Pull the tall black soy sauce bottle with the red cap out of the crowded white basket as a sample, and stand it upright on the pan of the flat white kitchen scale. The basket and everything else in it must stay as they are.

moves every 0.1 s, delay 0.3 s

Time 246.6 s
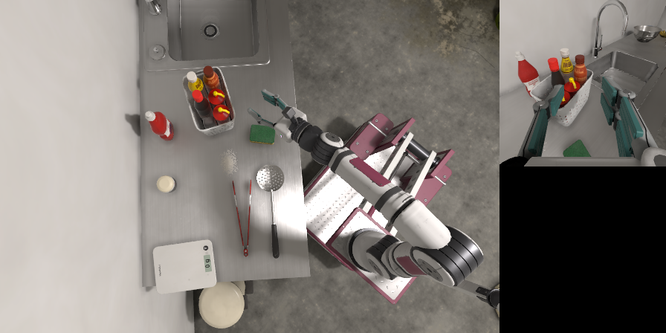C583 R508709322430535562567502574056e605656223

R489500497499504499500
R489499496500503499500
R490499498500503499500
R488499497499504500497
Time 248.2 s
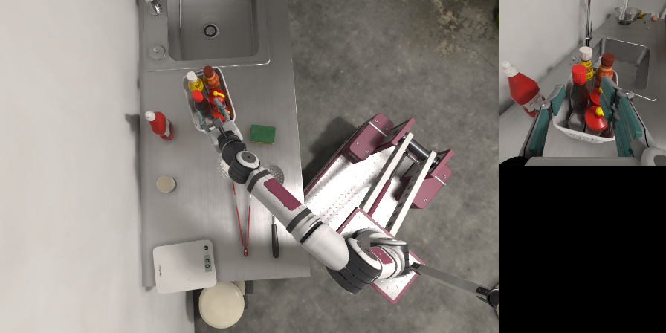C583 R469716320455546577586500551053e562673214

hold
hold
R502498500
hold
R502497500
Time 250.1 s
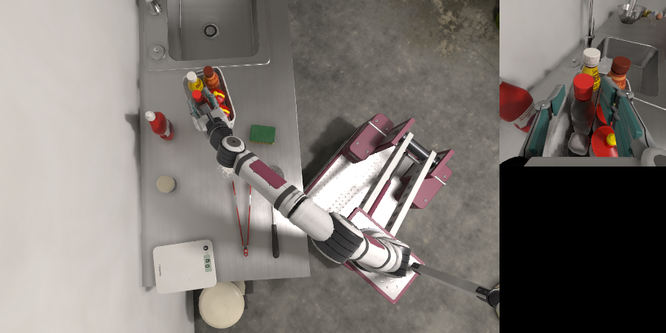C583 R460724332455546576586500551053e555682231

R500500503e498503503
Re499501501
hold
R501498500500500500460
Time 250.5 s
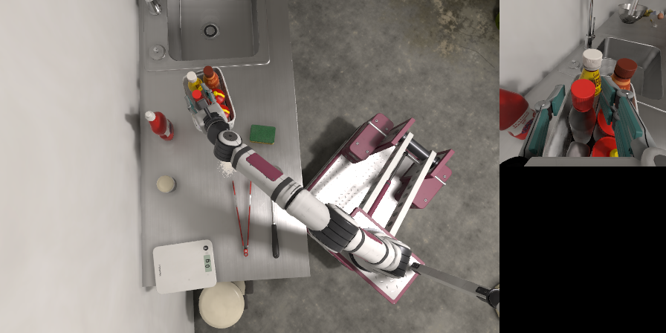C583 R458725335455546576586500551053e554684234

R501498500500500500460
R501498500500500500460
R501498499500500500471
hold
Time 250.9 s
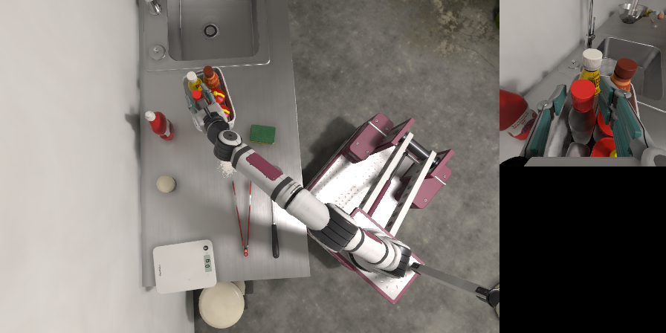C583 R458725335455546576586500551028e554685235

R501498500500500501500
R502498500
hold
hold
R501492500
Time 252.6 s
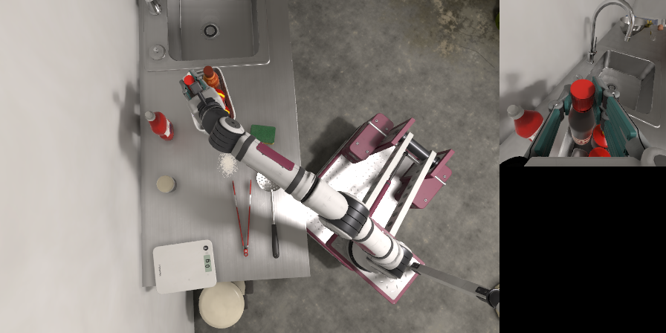C583 R458695334450546573583500556028e561682244

R494484456501488501500
R494493449501488500500
R494497446500489500500
R493500445499489500500
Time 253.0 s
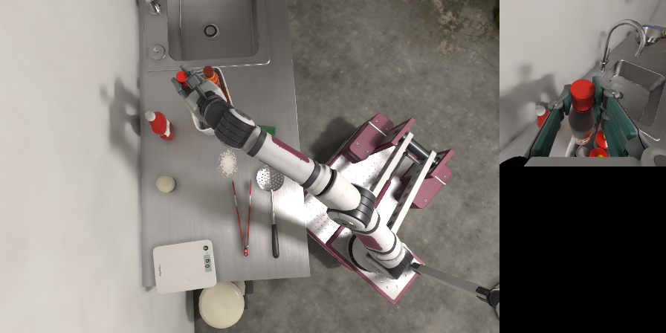C583 R456678324438545564572500570028e569677244

R493500445499489500500
R494501446500489500500
R494502446500488500500e515490491
R494503445500487500500e514491494
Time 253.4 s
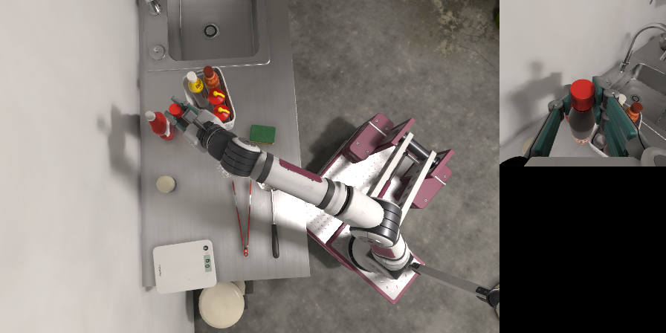C583 R453678301428545553559500581028e578668236

R494504446500487500500
R494505446499486500500e510495498
R494506447499486500500e508497502
R494506448500486500500e506499505
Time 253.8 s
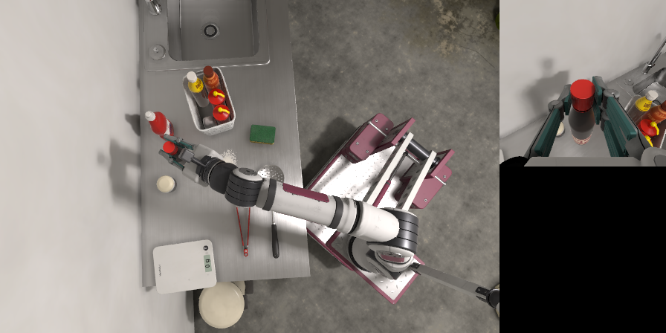C583 R450680280421545541546500589028e583665233

R494508447500486500500e503500505
R494510447500485500500e501502508
R494510447500486500500e498503507
R494510448500486500500e495503505
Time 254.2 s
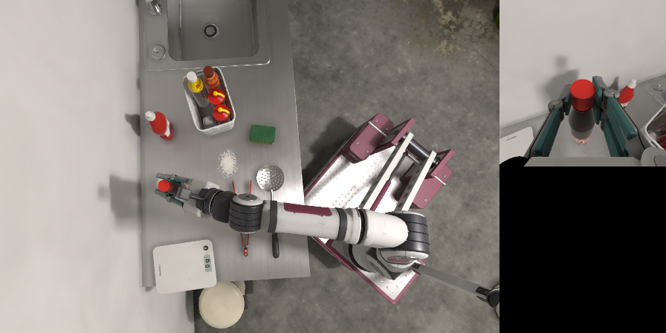C583 R447684256414545524527500596028e587663232

R493510447500486500500
R494510448499488500500
R494511447499489500500
R494511448500489500500
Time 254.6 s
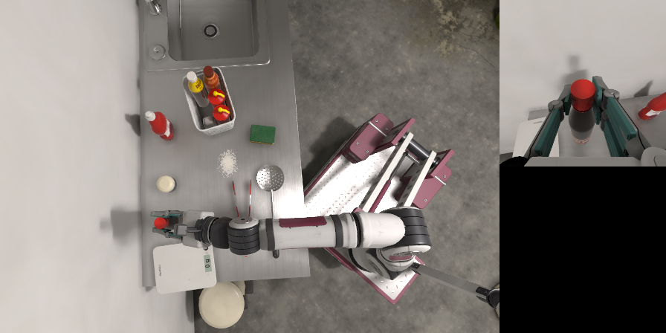C583 R444690230411545503504499600028e585664234

R494512450500490500500
R495518453500491500500
R496524460500492500500
R498527473500494500500
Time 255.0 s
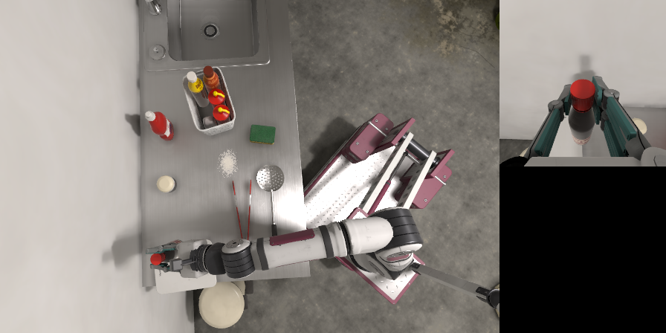C583 R440696207412545488487500599028e580666233

R500525483
R501517493500499500500
R502510498
R502504501
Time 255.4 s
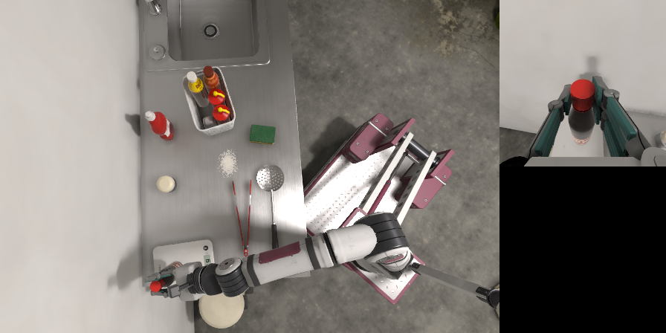C583 R438708192413545479477500597028e575668229

R502499500
hold
hold
hold
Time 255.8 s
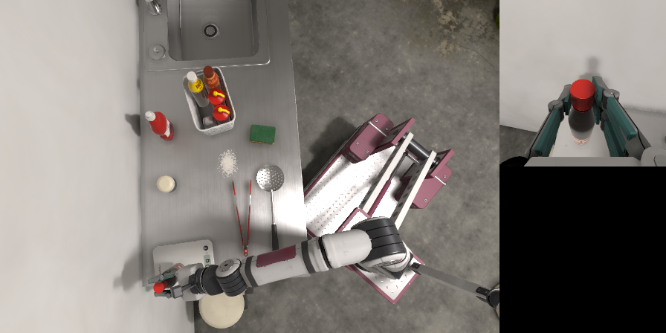C583 R438713190413545479476500597028e574668228

hold
hold
R501497502
hold
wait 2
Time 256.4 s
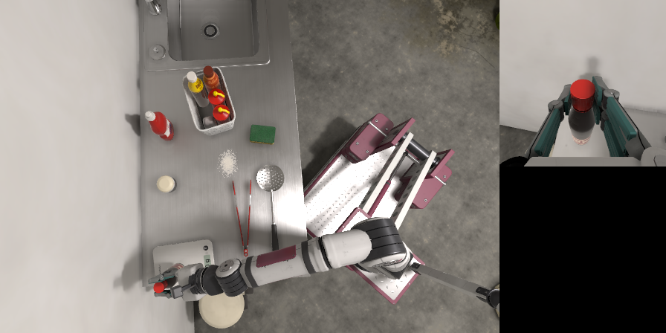C583 R438713191413545479476500597028e574668228

R502501500
R502506500
R502511500
R502512500
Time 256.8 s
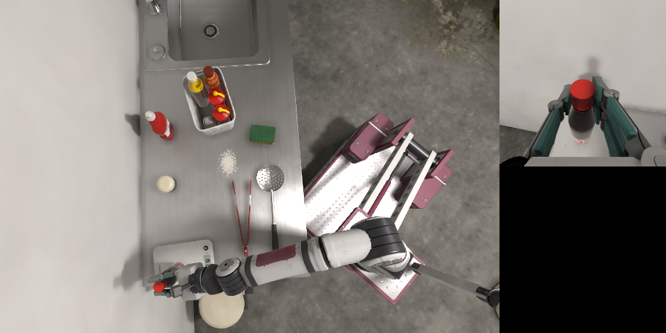C583 R438713191413545479476500597028e574668228

R502511500
R502508500
R502505500
R502503500
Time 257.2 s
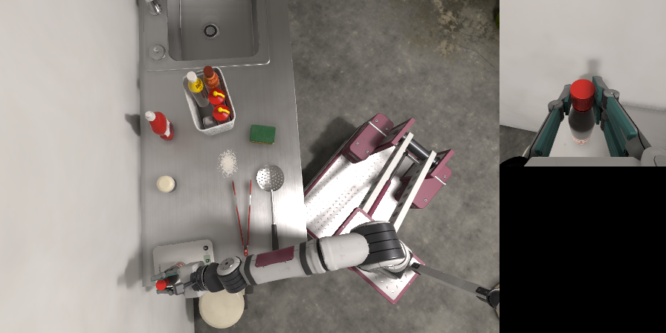C583 R438719191413545479476500597028e573667225

hold
hold
hold
hold
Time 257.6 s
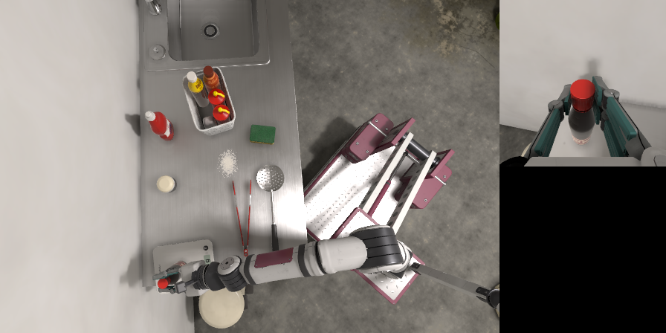C583 R438722191413545479476500597028e573667224

R501498501500500500530
hold
hold
hold
R502498500
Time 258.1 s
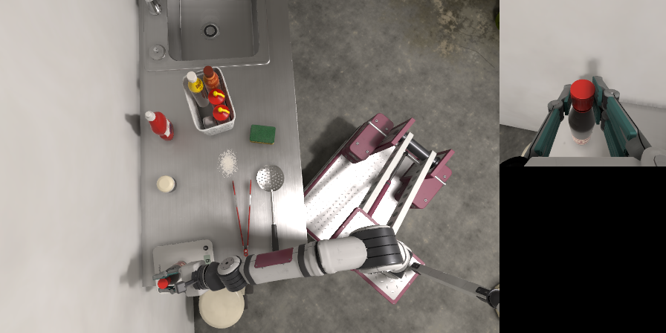C583 R438722191413545479476500597041e573667224

R507495501
R514491503500500500507
R524485507
R533481508500500500512
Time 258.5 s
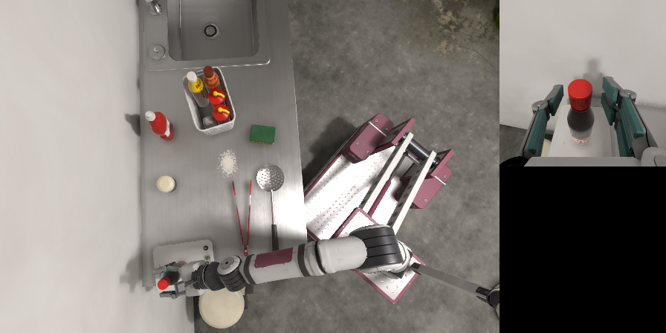C583 R439722191413545479476500597058e573667224

R537481508
R535483507
R533483508500500500505
R531484508
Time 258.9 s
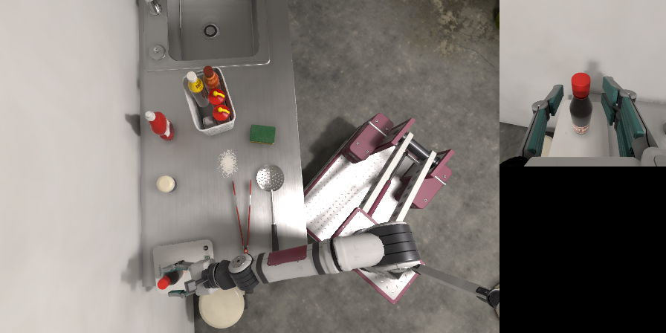C583 R450716194413545479477500597060e586662227

R526487506
R519490504
R511494503
R505496502
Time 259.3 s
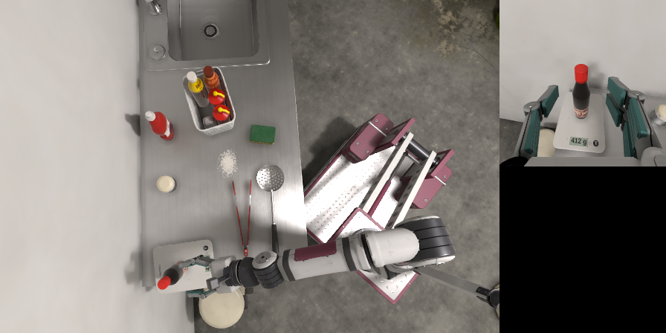C583 R463710197413545480477499597072e600659231

hold
hold
hold
hold
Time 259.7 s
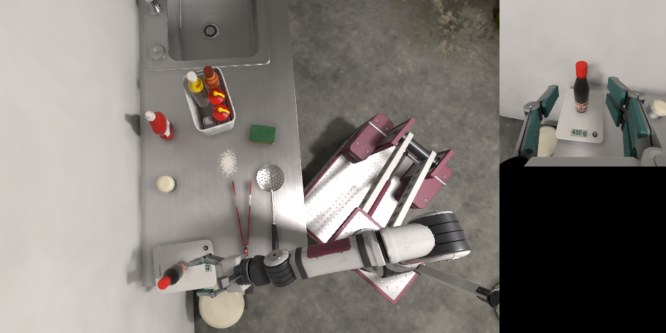C583 R467708198413545480477500597072e603659232

hold
hold
hold
hold
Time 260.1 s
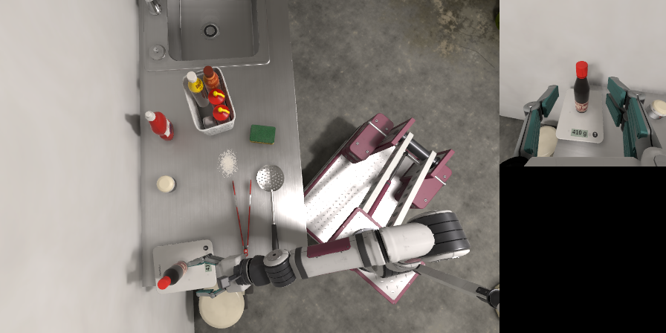C583 R467708198413545479477500597072e603659232

hold
hold
hold
hold
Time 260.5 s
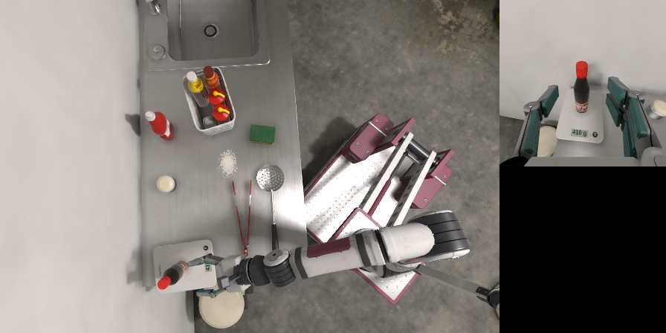C583 R467708198413545479477500597072e603659232

done
